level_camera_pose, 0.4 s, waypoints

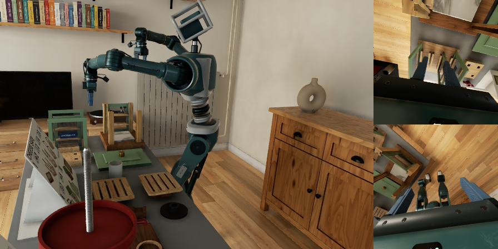R -282 173 1886, 0 100 0, 24 0 97, 110. L -515 355 1598, -7 100 -1, 39 2 -92, 36. Base. Camera 593, 2 27 96, 100 -6 0
R430543721500600500524500597110 L371589649493600499539502408036 B500500500

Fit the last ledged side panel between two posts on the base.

L346594623498600504539505408036
